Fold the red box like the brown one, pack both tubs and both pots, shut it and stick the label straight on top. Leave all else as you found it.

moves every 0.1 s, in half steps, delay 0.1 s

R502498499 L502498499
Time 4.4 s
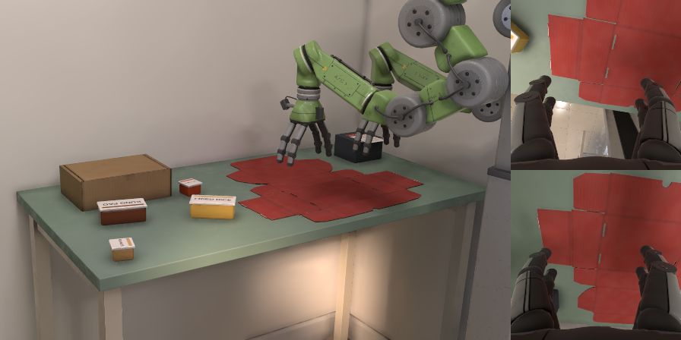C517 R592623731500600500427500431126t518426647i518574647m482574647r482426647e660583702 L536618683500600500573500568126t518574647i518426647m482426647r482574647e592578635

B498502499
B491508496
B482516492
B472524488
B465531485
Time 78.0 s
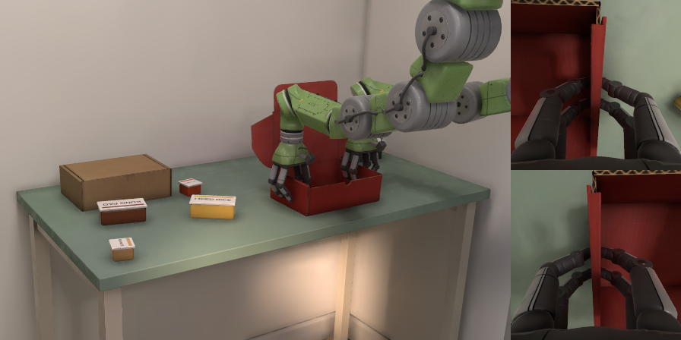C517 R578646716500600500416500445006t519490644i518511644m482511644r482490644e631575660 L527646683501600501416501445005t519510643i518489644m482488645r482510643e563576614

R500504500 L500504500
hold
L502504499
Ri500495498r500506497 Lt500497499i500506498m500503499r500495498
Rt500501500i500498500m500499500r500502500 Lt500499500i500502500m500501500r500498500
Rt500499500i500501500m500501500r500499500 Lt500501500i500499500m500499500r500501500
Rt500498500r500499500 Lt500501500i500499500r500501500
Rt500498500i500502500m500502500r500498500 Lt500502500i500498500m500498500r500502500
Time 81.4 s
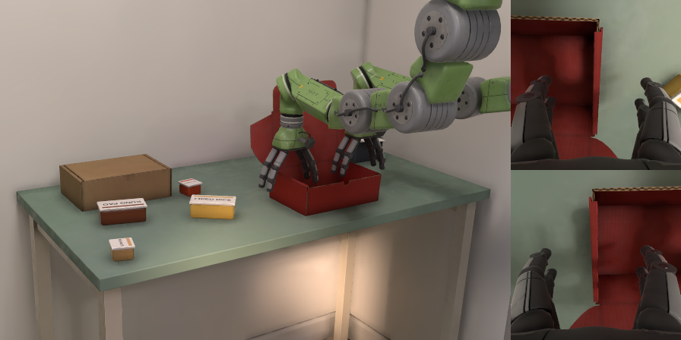C517 R577634716500600500416500445126t518426647i518574647m482574647r482426647e631573660 L526635683500600500416501446126t519574646i518426647m482426647r482574647e563573614

R504458500 L498458496
R511466503501500497500 L492464493499502503500
R520478508503500496500 L486478487497502504500
R524488512503500494500 L480488483497500506500
R529494516505500493500 L476494481495500507500
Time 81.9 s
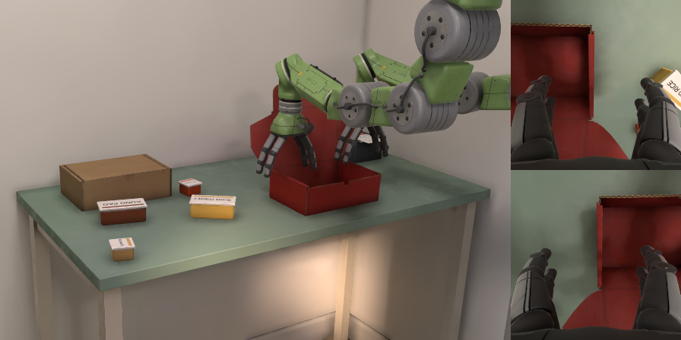C517 R580626717501600501416502445126t518426647i518574647m482574647r482426647e632570660 L524626682499600499416498446126t519574646i518426647m482426647r482574647e562570614

R529496516505500493500 L475494482495500507500
R529496516503500494500 L475494482495500507500
R528492515503500494500 L474494480495500507500
R528492515505500493500 L474494480495500507500
R528494515505500493500 L475492482497500506500
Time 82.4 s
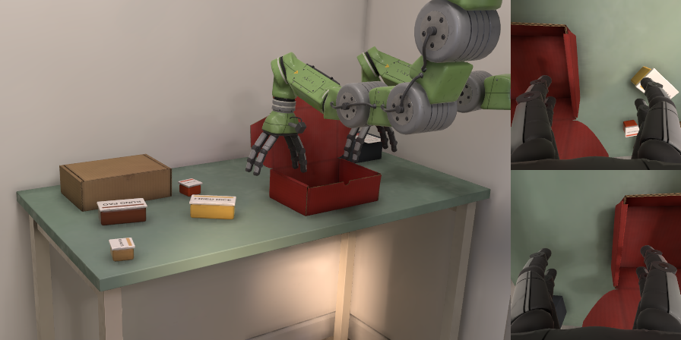C517 R587625722507600505417509445126t518426647i518574647m482574647r482426647e633569661 L517625677492600495416491447126t519574646i518426647m482426647r482574647e561569614

R528494515505500493500 L477494483497500506500
R524494512503500494500e503488505 L479494482497500506500e495500503
R517496507 L486496487e496506502
R511498503501500497500 L494496492499500503500
hold
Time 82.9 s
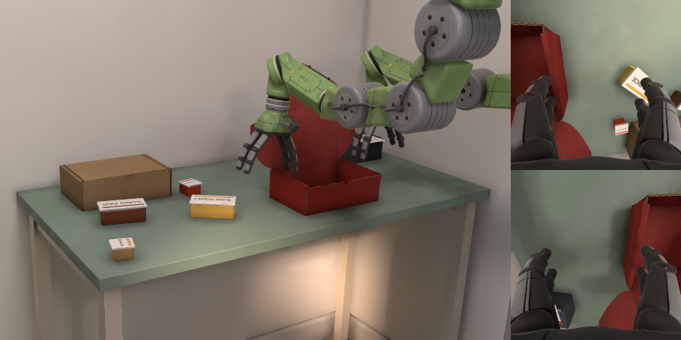C517 R592624726512599508417514446126t518426647i518574647m482574647r482426647e635568662 L511624674488599492417486447126t519574646i518426647m482426647r482574647e559570613

hold
hold
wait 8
L502500499
R501502497 L502504499
R501508497 L501508497
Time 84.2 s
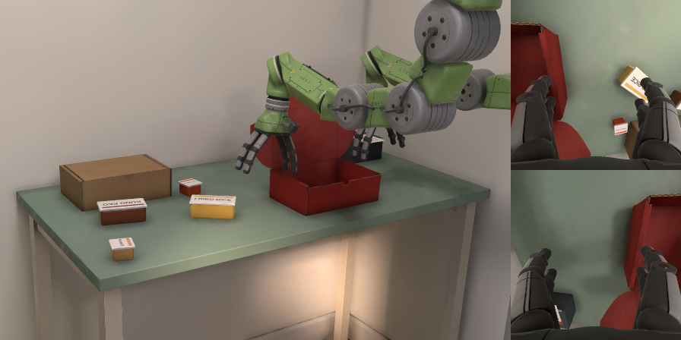C517 R593624726513599508417515446126t518426647i518574647m482574647r482426647e635568662 L511624674488599492417485447126t519574646i518426647m482426647r482574647e559570613

R501516497 L501516497
R502522499 L501522497
R502524499 L502522499
R502520499 L502520499
R503522496 L503524496
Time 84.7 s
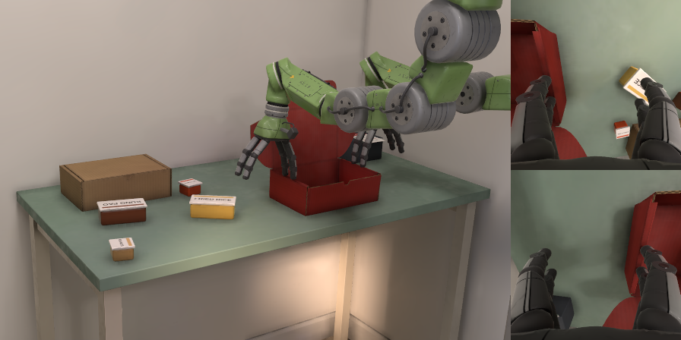C517 R592628726512599508417515446126t518426647i518574647m482574647r482426647e635570662 L511628674488599493416486447126t519574646i518426647m482426647r482574647e559572613

R502526499 L503528496i500501500m500501500
R502532499 L502534499
R502536499 L502538499
Ri500498501m500498501 L503538496
R504534498i500497501 L503536496i500502501
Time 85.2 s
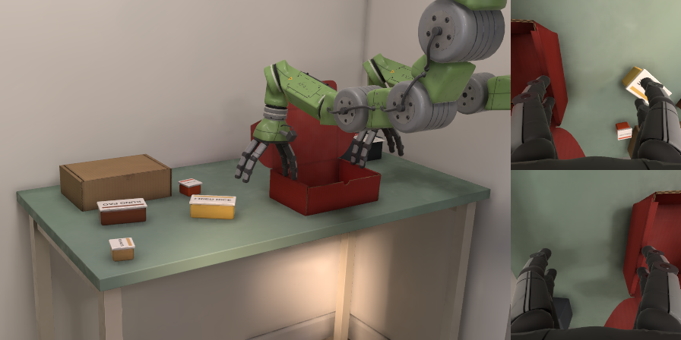C517 R592630726509599507417511445126t518426647i518577645m482576646r482426647e635570663 L511630674490599496416489447126t519574646i518424646m482425646r482574647e558572613

Rm500494502 Li500503501m500503501
Ri500492503m500493503 Li500505502
Ri500491504m500492503 Li500506503m500505502
Ri500491504m500492503 Li500507504m500506503
R505504504i500490504m500491504 Li500508504m500507503
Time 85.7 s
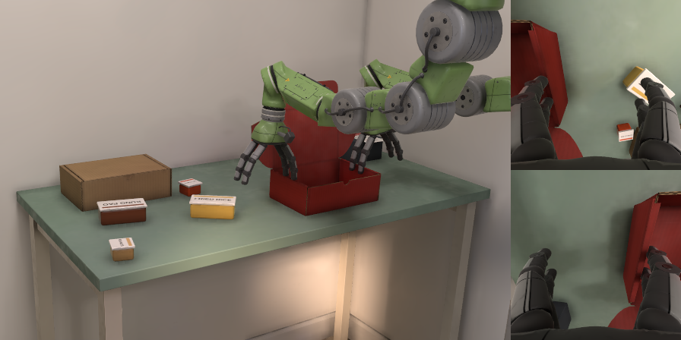C517 R592633725512599508417514446126t518426647i518578645m482578645r482426647e634572662 L510630674492600497415491447126t519574646i518422644m482423644r482574647e558572612

R501502502i500490504m500491504 Li500509504m500508504
R497502499i500489504m500490504 Li500510504
R494498497 Li500510504m500509504
R491494496i500491503 Li500511505m500509504
R492484497 Li500511505m500509504
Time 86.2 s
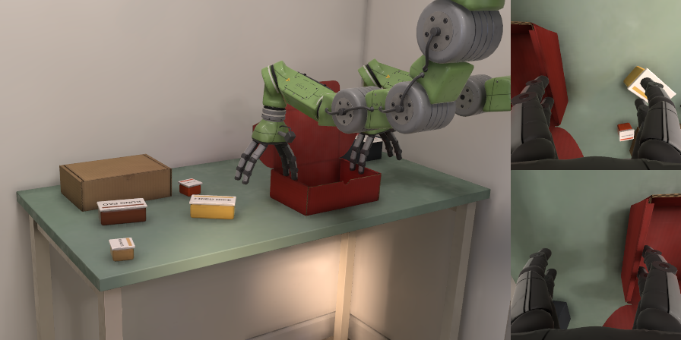C517 R591633724512599508417515446126t518426647i518572647m482572648r482426647e634571662 L511630674492600497415491447126t519574646i518423645m482424645r482574647e558572612

R496474500 Li500511505m500509504
R502468504i500498501m500499500 Li500512505m500509504
R507472505i500500501 Lm500509504
R514482509i500504499m500505499
R517494511i500505498m500506498 Li500512505m500509504
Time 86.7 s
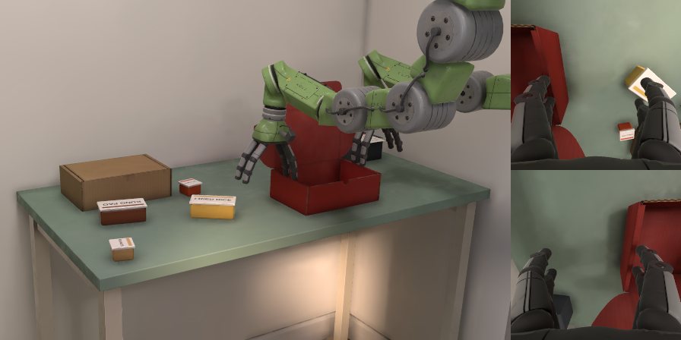C517 R591626724512599508417515446126t518426647i518569649m482568649r482426647e633569662 L511630675492600497415491447126t519574646i518425646m482425647r482574647e558572612

R512506510i500505498 Lm500510503
R503516505
R499520503 Li500512504
R498520501
R500520500 Li500513504
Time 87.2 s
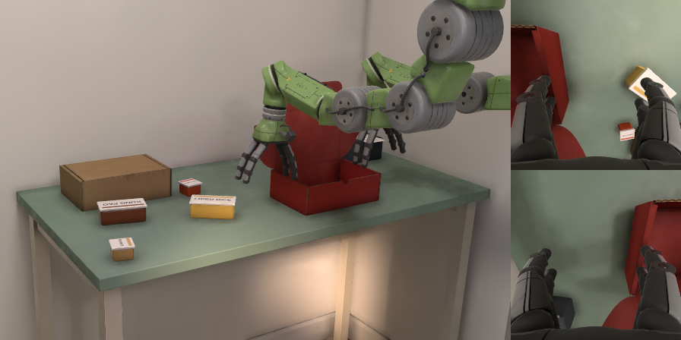C517 R593628726513599508417515446126t518426647i518574647m482574647r482426647e635570662 L511630675492600497415492447126t519574646i518425647m482426647r482574647e558572612

R500524500 Li500512504
R502528499501502497500i500499500
R502532499 Lm500508503
R502532499m500498501
Ri500498501 Lm500507503
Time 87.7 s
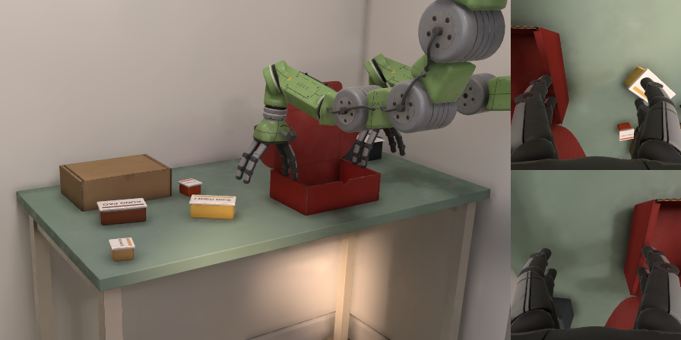C517 R593630726509599507417511445126t518426647i518576646m482576646r482426647e635571663 L511630674492600497416491447126t519574646i518427647m482427647r482574647e558572613

R499530498i500497502
hold
Ri500496502m500497502
Rm500497502 Li500510503
R501528497i500496502m500496502
R501518497i500496502e494492492 L499524494m500506502e513502502
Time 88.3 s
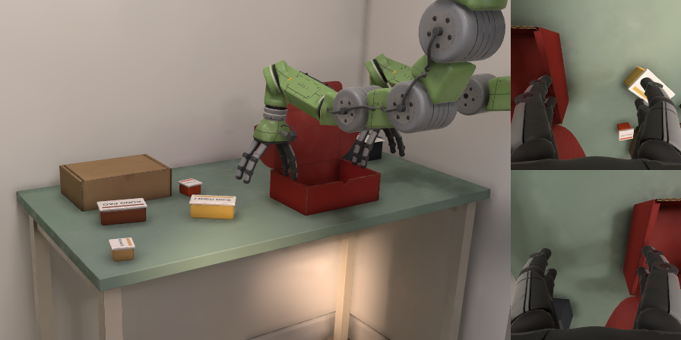C517 R593630726508599507417510445126t518426647i518575646m482575646r482426647e636571663 L511630674491600497416491446126t519574646i518427647m482427647r482574647e558572613

R501502497m500496501e492474493 L499506494e513486502
R499482498i500495502e493458495 L499486494e513468502
R501464497e493452495 L500466491e510456502
R503450496i500498501e495448498 L501454493i500506502e508452503
R505454493i500502499m500502500e497456499 L505454493i500495499m500497499e505458504
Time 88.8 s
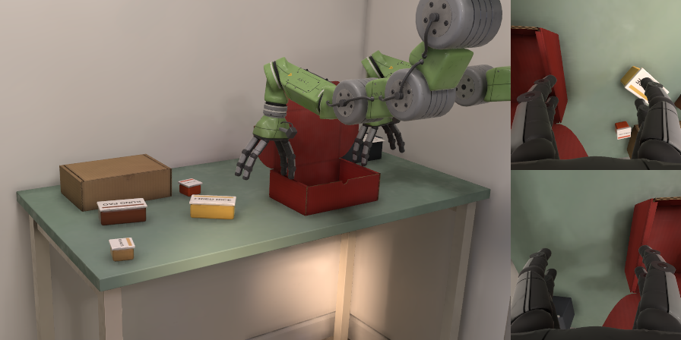C517 R593627727512599507417514446126t518426647i518571648m482572647r482426647e635564662 L510627674489599493416487447123t519574646i518434649m482431648r482574647e559566612

R504470495i500503499m500502499e496472502 L506470495i500491497m500495498e501472506
Lm500494498
R500500500 L500500500i500495498
Rm500501500
hold
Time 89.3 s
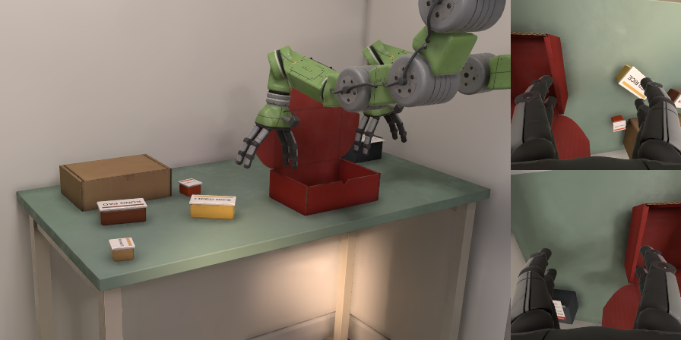C517 R593620726513599508417515446126t518426647i518574647m482573647r482426647e635558662 L511621673488599492417485447126t519574646i518427647m482427647r482574647e560560612

hold
R513494482 L512492485
R523492467499500503500 L525488471502500499500
R541496445497500504500 L545490452503500496500
R554496426497500506500 L560494434502498495500
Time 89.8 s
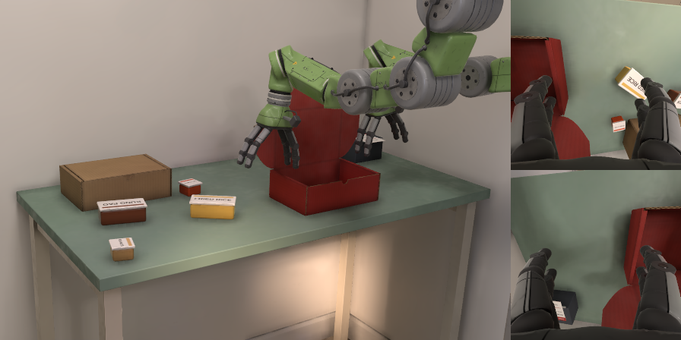C517 R595620724512599508417515446126t518426647i518574647m482574647r482426647e637560659 L513620671488599492417486447126t519574646i518427647m482426647r482574647e561562610

R562498416495500507500 L568498423503498494500
R563498413494500505500 L571500420503500494500
R563502413494500505500 L572500422503500494500
R561502414494500505500 L570502423503498492500
R562502416496500505500 L568502423503498492500
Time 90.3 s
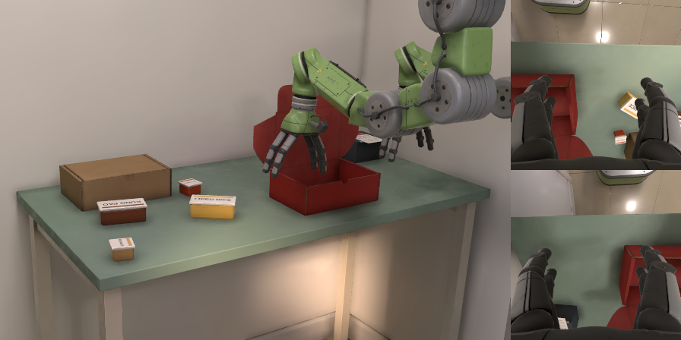C517 R609619704506600505417508445126t518426647i518574647m482574647r482426647e653569641 L530619653492600496416491446126t519574646i518426647m482426647r482574647e574570590

R562502416496500505500 L569502421503500492500
R562502416494500505500e560502425 L572500422503500492500e529504453
R557502420494500505500e556498430 L568500423501498493500e546508424
R544502441 L556502439502498495500e538502435
R525502462496500502500 L540504456502500495500
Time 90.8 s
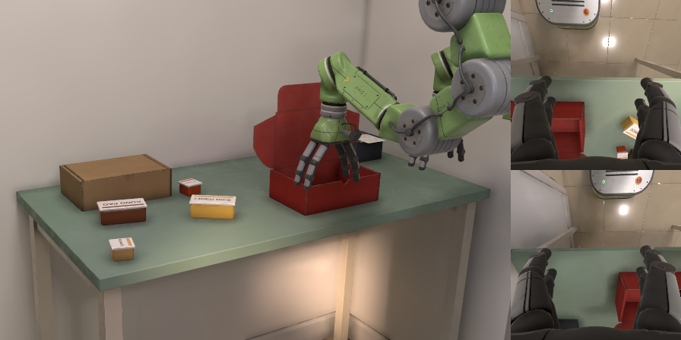C517 R624619683500600502416501445126t518426647i518574647m482574647r482426647e670571621 L547619634498600499416497445126t519574646i518426647m482426647r482574647e586573570

R511502483 L520502478
hold
hold
hold
hold
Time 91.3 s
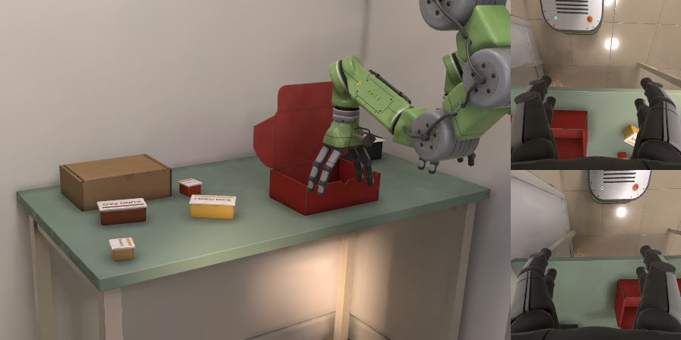C517 R628619678499600500416500445126t518426647i518574647m482574647r482426647e673571617 L553619628500600500416500445126t519574646i518426647m482426647r482574647e590572563

hold
R503498496 L503498496
R503498496 L503498494
L503498496
hold
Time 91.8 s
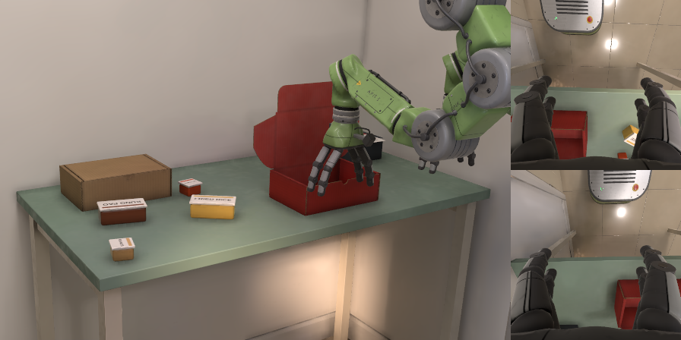C517 R628619677499600500416500445126t518426647i518574647m482574647r482426647e673571616 L553619628500600500416500445126t519574646i518426647m482426647r482574647e590572563

hold
hold
B502501497
B507506487
B516515471
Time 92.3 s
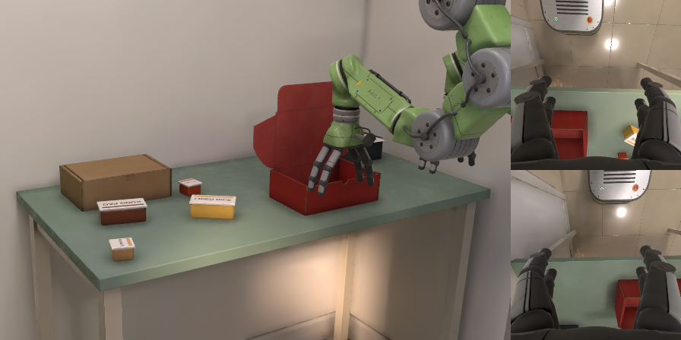C517 R628619678499600500416500446126t518426647i518574647m482574647r482426647e673571616 L553619629500600500416500446126t519574646i518426647m482426647r482574647e590572563

B525524454
B533531441
B539535432
B541536428
B539534430
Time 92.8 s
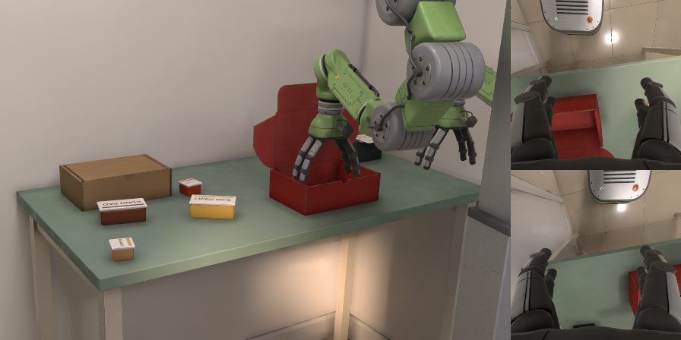C517 R628619684500600500407500462126t518426647i518574647m482574647r482426647e663571616 L545619650500600500407500462126t519574646i518426647m482426647r482574647e572572577

B535531437
L510496497501500502500 B528525449
B519518464
B509509481
hold
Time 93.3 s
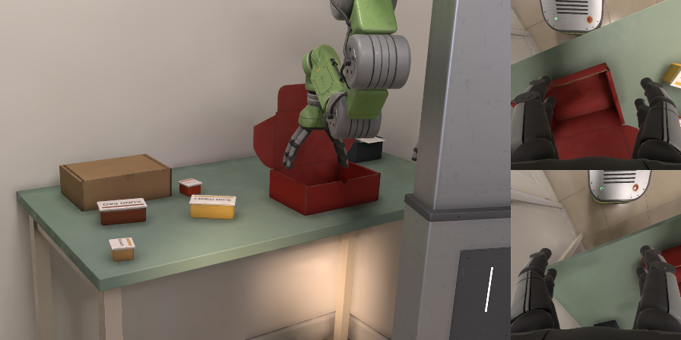C517 R630619692500600500402500480126t518426647i518574647m482574647r482426647e650571617 L542619674500600500402500480126t519574646i518426647m482426647r482574647e553572597

hold
hold
hold
hold
hold
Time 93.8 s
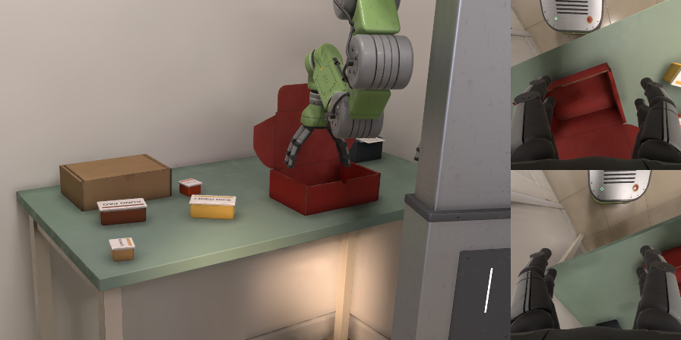C517 R631619690499600500402500480126t518426647i518574647m482574647r482426647e650571617 L543619673500600500402500480126t519574646i518426647m482426647r482574647e553572598

hold
hold
hold
hold
L483498511500502500500
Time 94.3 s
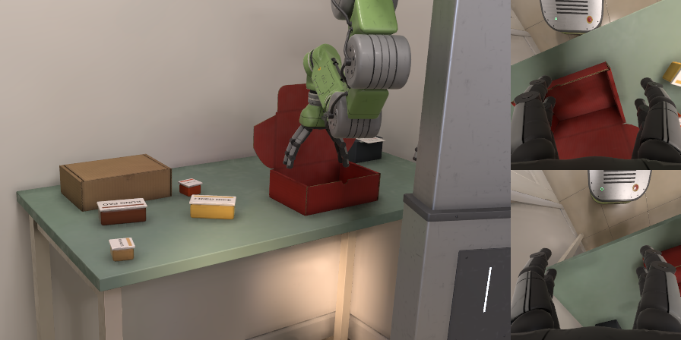C517 R631619691500600500402500480126t518426647i518574647m482574647r482426647e650571617 L542619673500600500402500480126t519574646i518426647m482426647r482574647e553572598

L463500524
L437500540500504500500
L421500544500506500500
L408498523503508501500
L404500494503510501500
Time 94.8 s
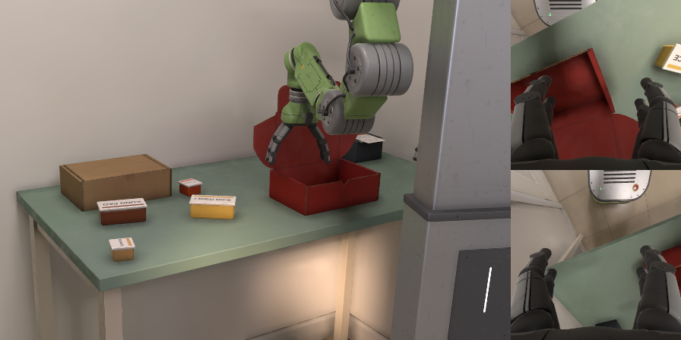C517 R631619691500600500402500480126t518426647i518574647m482574647r482426647e650571617 L529619681500600499401500484126t519574646i518426647m482426647r482574647e550573608

L403498470501510502500
L402498455501510502500
L404498446501510502500
L407500443501510502500
L406498446499512503500
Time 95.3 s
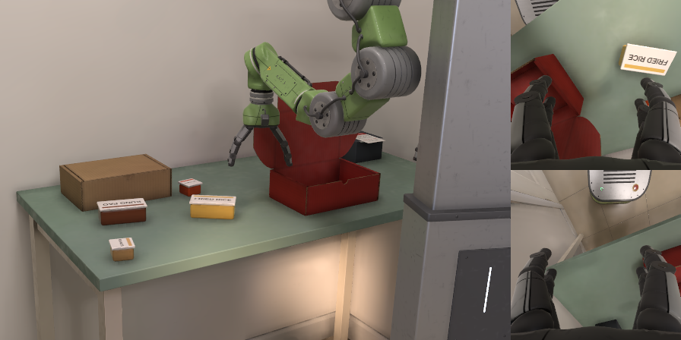C517 R631619691500600500402500480126t518426647i518574647m482574647r482426647e650571617 L504619672501600501400501493126t519574646i518426647m482426647r482574647e546574609

L406502450499512503500
L412512462499510503500
L423528473501508502500
L442550485501506502500
L460568489499504503500
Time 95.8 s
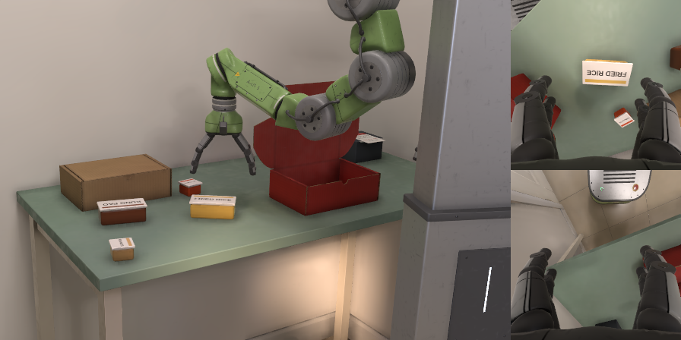C517 R630619691500600500402500480126t518426647i518574647m482574647r482426647e650571617 L481623662501600501400501502126t519574646i518426647m482426647r482574647e538576611

Re500498500 L477564494e490530503
L486548496501502502500
L496524497
L499506498
hold
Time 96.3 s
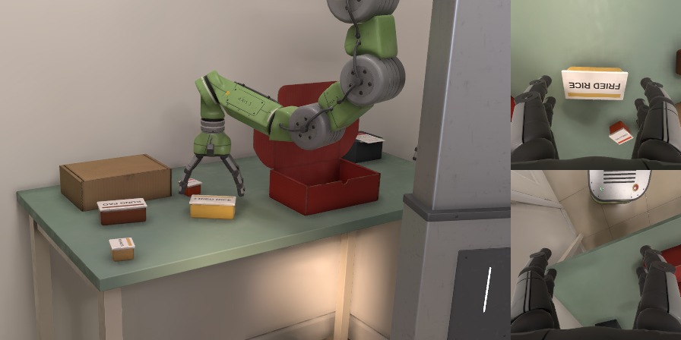C517 R630619691500600500402500480126t518426647i518574647m482574647r482426647e650571617 L476635661500600500400500504126t519574646i518426647m482426647r482574647e535581612

hold
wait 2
L504508498t500494500i500505500m500505500r500495500
L504520498
L504534498t500495500i500505500
L502540499t500496500i500504499m500504499r500497499
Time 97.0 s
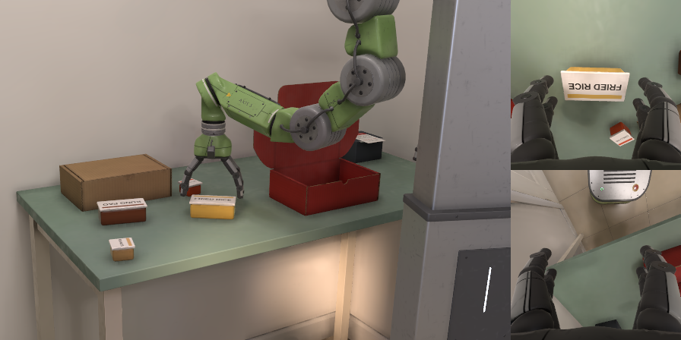C517 R630619691500600500402500480126t518426647i518574647m482574647r482426647e650571617 L477638661500600500400500504123t519569647i518431647m482430647r482569647e536582612

L502534499i500504499m500504499r500497499
L502520499i500505500m500504500r500496500
Lt500498500i500502500m500505500r500495500
L501500497t500497500i500500501m500506500r500495500
Lr500495500
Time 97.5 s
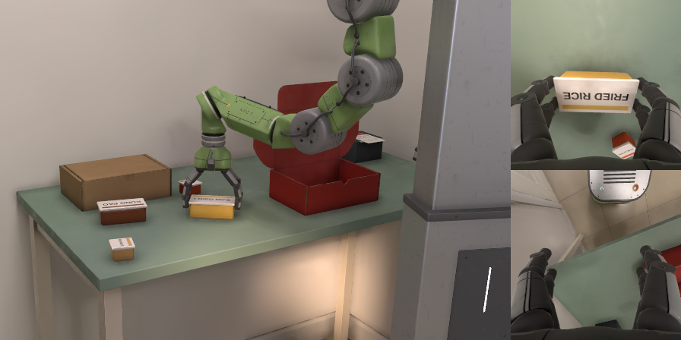C517 R630619691500600500402500480126t518426647i518574647m482574647r482426647e650571617 L477645662500600500400500504113t519565647i518436646m482436646r482564647e536584612

Lt500499501i500506501m500505501r500496501
Lt500495502i500513502m500512503r500490503
Lt500490502i500519502m500519503r500484503
L502494499t500489502i500516502r500482503
L502488499r500482502
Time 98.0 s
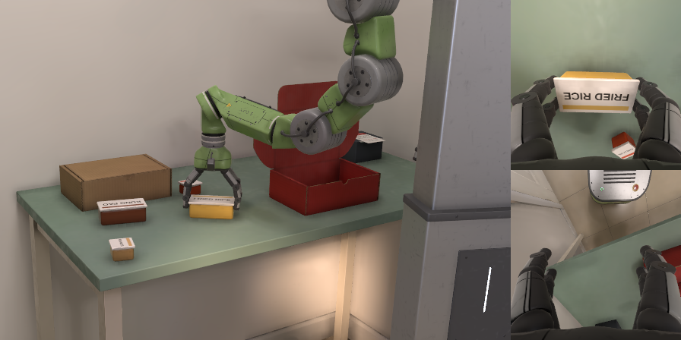C517 R630619691500600500402500480126t518426647i518574647m482574647r482426647e650571617 L477645661500600500400500504109t519564647i518439647m482439647r482563647e536584612

L502466499
L502442499
L505414502
L515404503500496500500
L541412514500490500500
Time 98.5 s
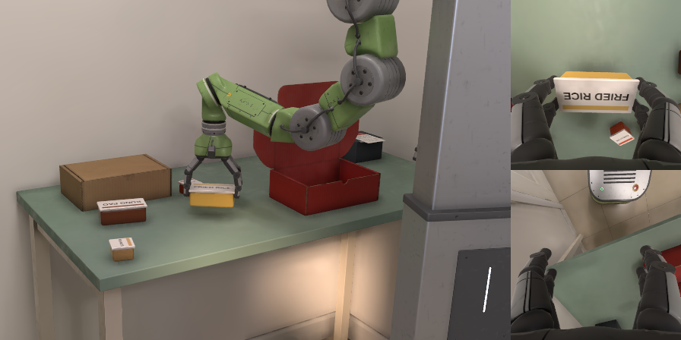C517 R630619691500600500402500480126t518426647i518574647m482574647r482426647e650571617 L477634662500600501400500504109t519564647i518439647m482439647r482562647e536581612

L568432525499486498500
L588458535499482498500
L600476540499478498500
L606492542499478498500
L606496543499478498500
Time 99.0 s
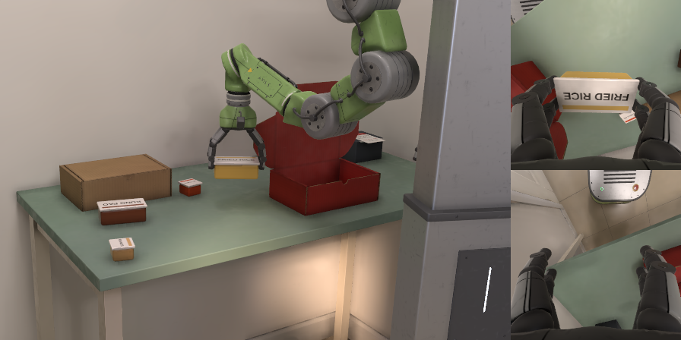C517 R630619691500600500402500480126t518426647i518574647m482574647r482426647e650571617 L494619669499600500400499490109t519564647i518439647m482439647r482562647e542575611

L606500546499476498500
L605500549502476499500
L606498546502476499500
L607498541501478497500
L610498537501478497500
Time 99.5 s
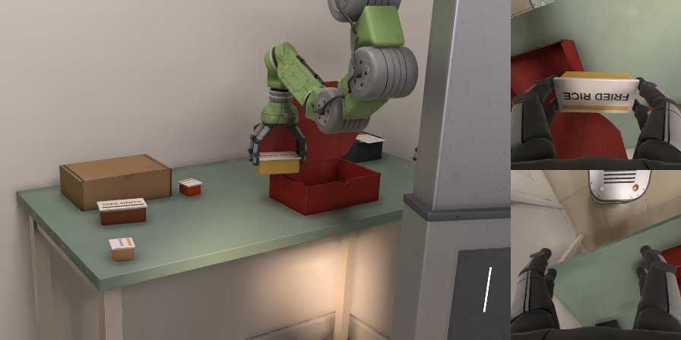C517 R631619691500600500402500480126t518426647i518574647m482574647r482426647e650571617 L520619681499600500405499470109t519564647i518439647m482439647r482562647e548572610

L609500535501476497500
L609500535502476499500
L604498538502478499500
L585498532499482498500
L562498524501486497500
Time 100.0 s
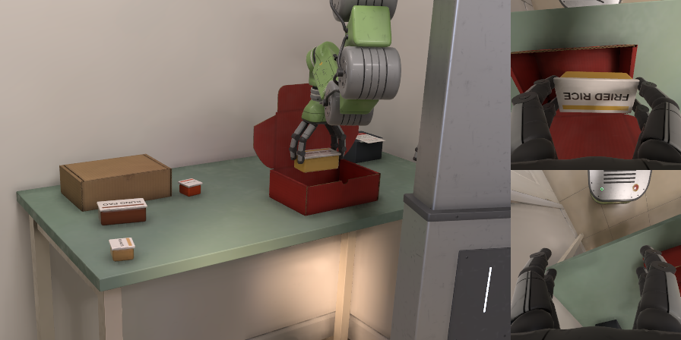C517 R631619691500600500402500480126t518426647i518574647m482574647r482426647e650571617 L547619690499600500412499452109t519564647i518439647m482439647r482562647e552569614

L536498513501492497500
hold
hold
hold
hold
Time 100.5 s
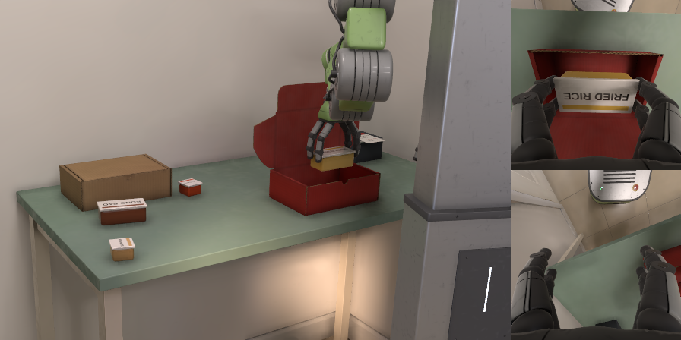C517 R631619691500600500402500480126t518426647i518574647m482574647r482426647e650571617 L556619694500600500416500446109t519563647i518439647m482439647r482562647e553567618

hold
L497498499
hold
hold
hold
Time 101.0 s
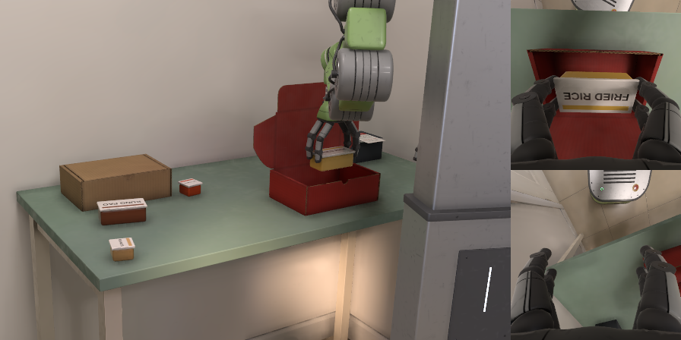C517 R631619691500600500402500480126t518426647i518574647m482574647r482426647e650571617 L555619694500600500416500446109t519563647i518439647m482439647r482562647e553567618

L501516497
L501536497
L501560497
L500572500
L500572500
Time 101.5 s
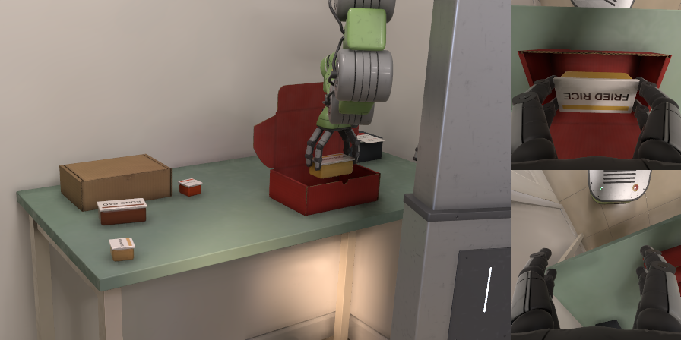C517 R631619691500600500402500480126t518426647i518574647m482574647r482426647e650571617 L555626694500600500416500446109t519563647i518439647m482439647r482562647e553570617

L499564498
L501550497
L500536496
L501522497
L499512498
